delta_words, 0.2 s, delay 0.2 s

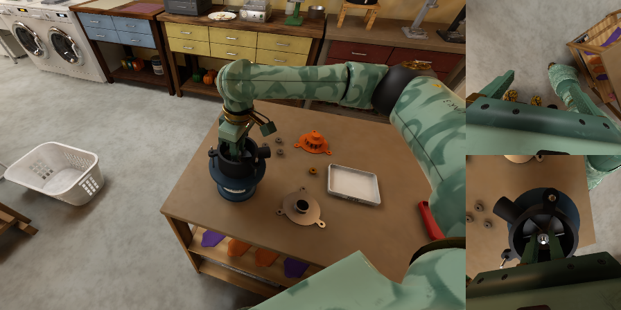R 13 412 379, 0 100 0, -47 0 -88, 20. L -508 214 91, 0 100 0, 92 0 39, 110. Base. Head -23 48. Camera 572, 0 74 67, 100 0 0

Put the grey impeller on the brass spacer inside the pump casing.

R down 1 open 16 L right 0 B500500500
